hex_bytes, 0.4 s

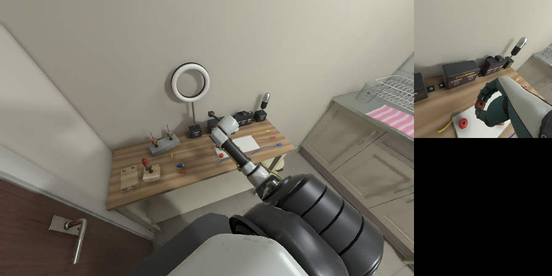R 100 589 571, -21 97 15, 57 0 82, 17, tips 15 30 124, 24 62 125, 6 63 125, -10 43 56, -22 42 51. Base. Head -36 47. Camera 697, 0 74 67, 100 0 0

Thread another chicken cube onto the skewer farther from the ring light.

BF85547B18B080F57EF8A800800800800800800800800800800800800800800800800800800800800
